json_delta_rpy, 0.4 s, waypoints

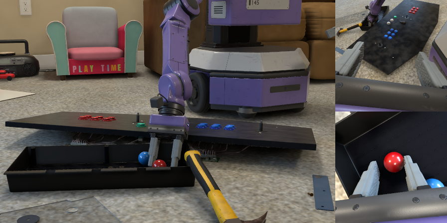R 581 -645 25, 41 -36 -84, -65 -76 1, 46. L 430 64 339, -7 -94 -32, -93 18 -33, 94. Camera 1527 -1069 389, -89 41 -22, 42 91 -1

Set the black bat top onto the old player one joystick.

{"right": {"position": {"x": -22.6, "y": 26.2, "z": 101.7}, "rotation": {"roll": 11.8, "pitch": -21.4, "yaw": 4.5}}, "left": {"position": {"x": -0.1, "y": 0.2, "z": 0.3}, "rotation": {"roll": -0.1, "pitch": -0.1, "yaw": 0.0}}}
